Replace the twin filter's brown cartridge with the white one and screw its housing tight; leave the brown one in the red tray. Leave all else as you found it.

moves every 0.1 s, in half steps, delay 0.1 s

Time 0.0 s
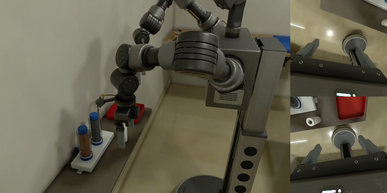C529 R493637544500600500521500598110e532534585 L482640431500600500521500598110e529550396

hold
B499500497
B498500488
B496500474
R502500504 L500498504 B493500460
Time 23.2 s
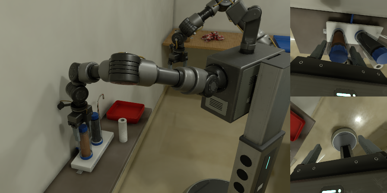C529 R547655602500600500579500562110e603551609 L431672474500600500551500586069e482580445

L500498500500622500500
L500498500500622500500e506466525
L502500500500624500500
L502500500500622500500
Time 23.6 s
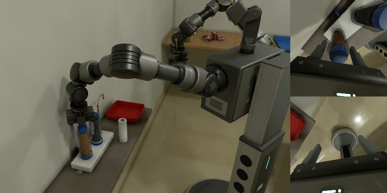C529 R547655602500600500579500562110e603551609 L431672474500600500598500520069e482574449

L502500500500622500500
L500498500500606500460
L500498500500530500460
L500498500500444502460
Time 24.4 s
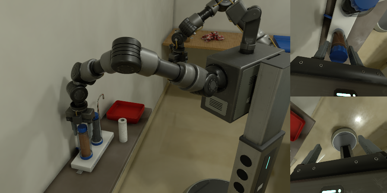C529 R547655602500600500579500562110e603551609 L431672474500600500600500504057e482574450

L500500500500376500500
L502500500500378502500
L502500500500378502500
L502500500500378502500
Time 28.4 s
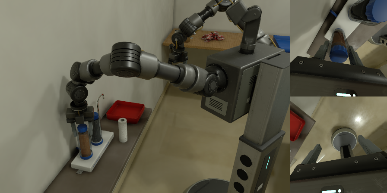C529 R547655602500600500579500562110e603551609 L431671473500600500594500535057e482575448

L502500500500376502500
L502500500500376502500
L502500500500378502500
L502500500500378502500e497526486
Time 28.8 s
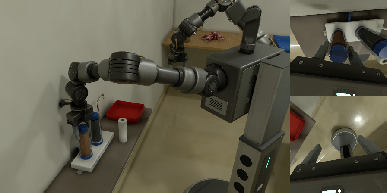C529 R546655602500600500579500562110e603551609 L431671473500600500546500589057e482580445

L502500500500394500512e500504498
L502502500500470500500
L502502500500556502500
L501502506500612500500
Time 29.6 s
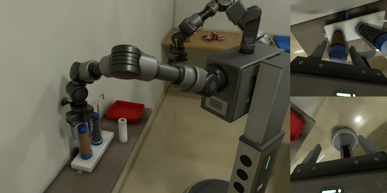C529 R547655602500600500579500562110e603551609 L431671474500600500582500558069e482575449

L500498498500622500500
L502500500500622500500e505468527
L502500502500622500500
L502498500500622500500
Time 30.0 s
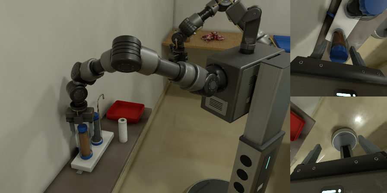C529 R547655602500600500579500562110e603551609 L431671474500600500598500478069e483569454

L500498500502606500460
L500498498502530500460
L500498500500444500460
L500498500500390500460
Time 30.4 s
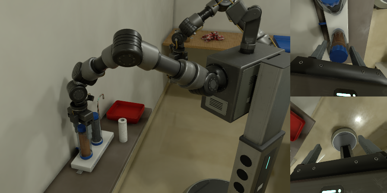C529 R547655602500600500579500562110e603551609 L431671473500600500584500446059e483567456

L500498500500376500490e499522474
L500498500500376500490
L500498500500378500490
L500496500500378500500
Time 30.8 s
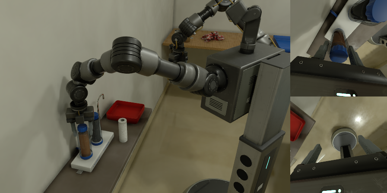C529 R547655602500600500579500562110e603551609 L431671474500600500597500525058e483571451

L502496500500378500500
L502496500500378500500
L502498500500378500500e495524485
L500498500500378500500
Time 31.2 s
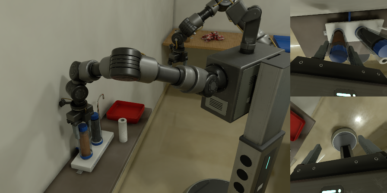C529 R547655602500600500579500562110e603551609 L431670473500600500537500593057e482578445

L502498500500386500500
L502498500500424500500
L502498500500466500500
hold
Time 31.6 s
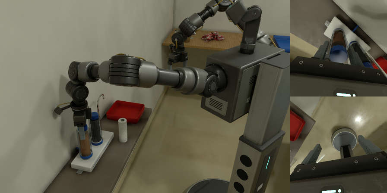C529 R547655602500600500579500562110e603551609 L431670473500600500483500599057e482582443

hold
hold
hold
L500486500
L500470500
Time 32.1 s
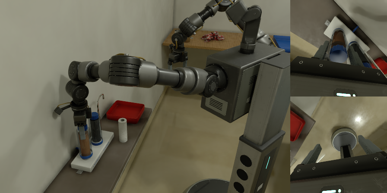C529 R547655602500600500579500562110e603551609 L431670473500600500483500598057e482581443

L500438502
L502412500e520436522
L502392500e529416533
L502384500e532414539
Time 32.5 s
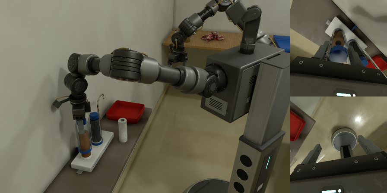C529 R547655602500600500579500562110e603551609 L430657473500600500483500598057e486570447

L502378500e536414548
L500380498e535420552
L501390490e532434547
L500410478
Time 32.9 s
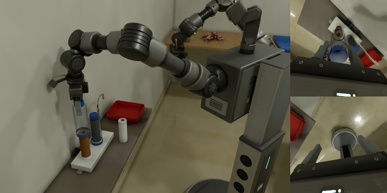C529 R547655602500600500579500562110e603551609 L431634473500600500483500599057e493555456

L500452456
L500498440
L497544425
L498574419
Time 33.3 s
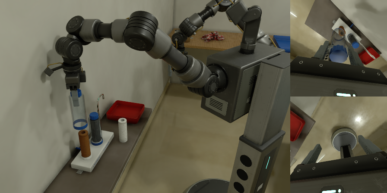C529 R547655603500600500579500562110e603551609 L431626466500600500483500599057e495553456

L497592423
L494598435
L493604449
L494610459e480562462
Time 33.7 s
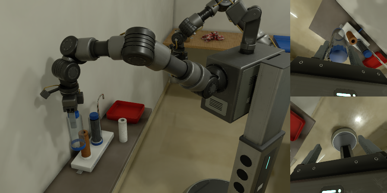C529 R547655602500600500579500562110e603551609 L430642451500600501483499599057e493563444

L495612469e479566468
L494612475e477574470
L496610483
L497596490
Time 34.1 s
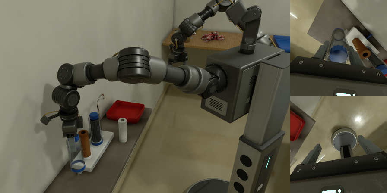C529 R547655602500600500579500562110e603551609 L429667444500600500483500599057e488580435

L500572496
L502544500500500500521
L502520502
hold
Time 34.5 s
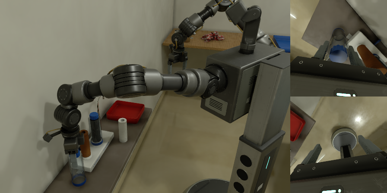C529 R546655602500600500579500562110e603551609 L428681443500600500483500599058e486587434

hold
hold
hold
hold
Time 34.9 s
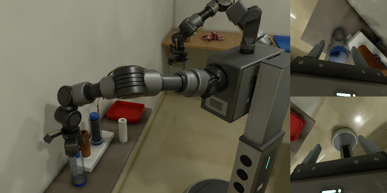C529 R547655602500600500579500562110e603551609 L428681443500600500483500599078e486588434

hold
hold
L500498500
hold
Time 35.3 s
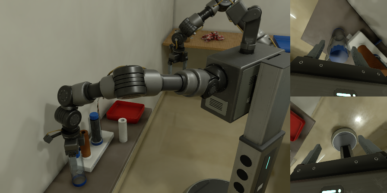C529 R547655602500600500579500562110e603551609 L428681443500600500483500599078e486588434

hold
hold
hold
hold
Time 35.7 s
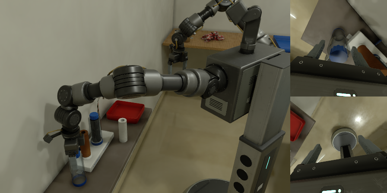C529 R547655602500600500579500562110e603551609 L428681443500600500483500599078e486587434

hold
L502488500
L502474500
L502448500
L502428502
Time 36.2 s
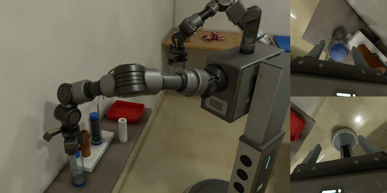C529 R547655602500600500579500562110e603551609 L429676443500600500483500599078e487585434

L499414506500502500500
L501416510500506500497
L502434520498510500500
L503454532500512500500
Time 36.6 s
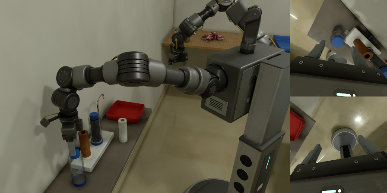C529 R547655602500600500579500562110e603551609 L429662444500600500485500599075e489577436

L505480553500514500500e500474522
L506494567500518500497e496482524
L509504577500526500500
L508508579500534500500
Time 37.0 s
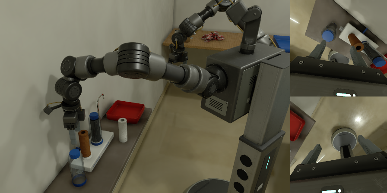C529 R547655602500600500579500562110e603551609 L429658455500600500496500600072e489572440

L506510579500534500500
L507512575500530498500
L504510559502522500500
L504506539502514500497
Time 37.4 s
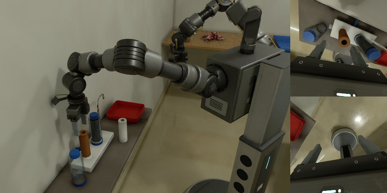C529 R547655602500600500579500562110e603551609 L431661471500600499520501598072e485571447

L502502516
hold
L502500500
hold
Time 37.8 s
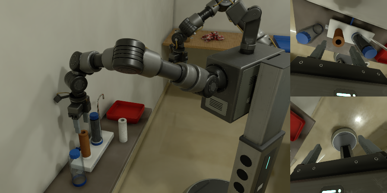C529 R547655602500600500579500562110e603551609 L431661474500600500522500598069e485571448

hold
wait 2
L500512500
L500530500500502500493
L500554500
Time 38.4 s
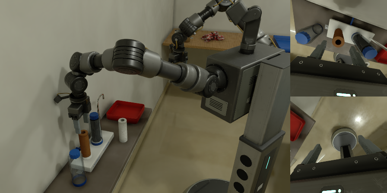C529 R547655602500600500579500562110e603551609 L431662474500600500522500598069e485571448

L500568500500500500488
L500562500
L500544500
L500520500
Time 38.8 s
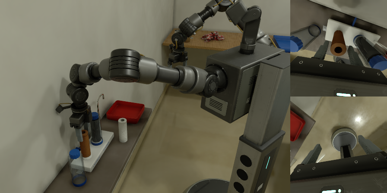C529 R546655602500600500579500562110e603551609 L431675473500600500522500597057e481579446

L502506500
hold
L500500500500500500480
hold
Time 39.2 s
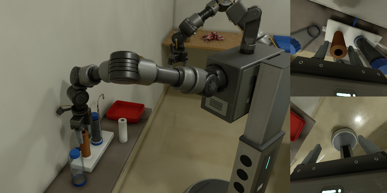C529 R547655602500600500579500562110e603551609 L431676474500600500522500597057e481580446

hold
hold
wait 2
L502486500
L502470500
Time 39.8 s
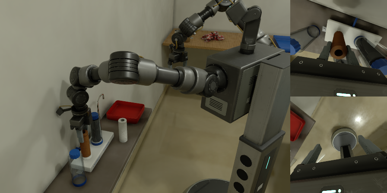C529 R547655602500600500579500562110e603551609 L431676474500600500522500597042e481580446

L502442502
L506422503e521446510
L519402510500502500500
L536398518498506500500
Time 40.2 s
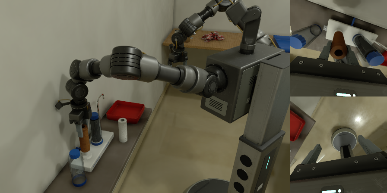C529 R547655602500600500579500562110e603551609 L431664474500600500522500597042e485571447

L559410530500514500500
L579430540500520500500
L587452551500524500500
L590466561500526498500
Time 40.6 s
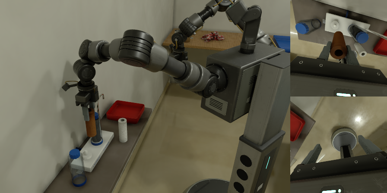C529 R547655602500600500579500562110e603551609 L441649479499600500530500595042e492562445

L583478576500526498500
L572486589500526498500
L559494600500526498500e493474552
L550502607500526498500
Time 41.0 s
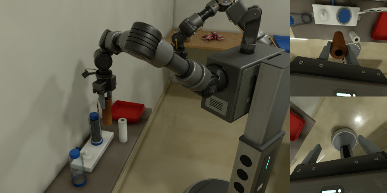C529 R547655602500600500579500562110e603551609 L459644495500600500548501588042e496556449

L541510611500526500500
L535518612502524500500
L529528611502522498500e463504587
L523536611502522498500e455520588
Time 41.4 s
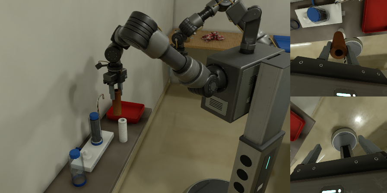C529 R547655602500600500579500562110e603551609 L466646517499600499562501578042e491553466

L520546608502524498500e451534590
L518552606502526500500e453542592
L516556604502526500500e451556592
L516558602502526500500e459556594
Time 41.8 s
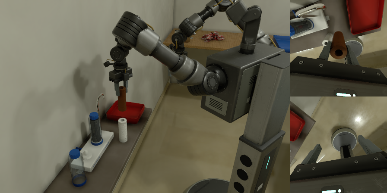C529 R547655602500600500579500562110e603551609 L469653535500600499573500569042e484557480

L514562602502526500500e466556597
L512564600502524500500e478552600
L509560591502522500500e489546593
L508554579502520500500
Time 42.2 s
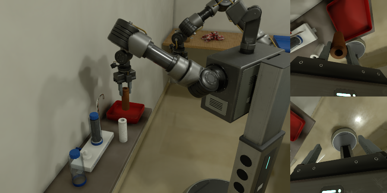C529 R547655602500600500579500562110e603551609 L472666557500600499585500553042e477570504

L506540559502514500500
L506526539502510500500
L502512518
hold
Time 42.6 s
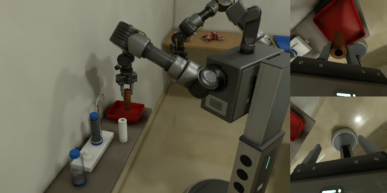C529 R547655602500600500579500562110e603551609 L473673567500600500589500546042e477573512

hold
hold
hold
L500510500
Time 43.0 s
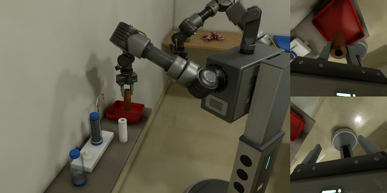C529 R547655602500600500579500562110e603551609 L473674568500600501589500545042e477573513

L500526500
L500546500
L500556500
L500548498
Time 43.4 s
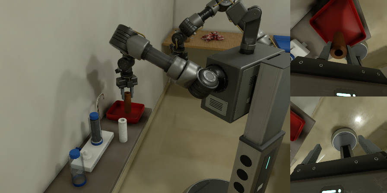C529 R547655602500600500579500562110e603551609 L473680568500600500589500545042e476576514

L502532500500500500528
L502514500
L502504500
hold
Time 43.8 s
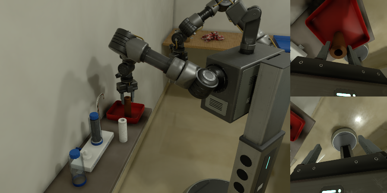C529 R547655602500600500579500562110e603551609 L473686568500600500589500545063e475581516

hold
hold
L500500500
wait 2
L500488500
L500474500
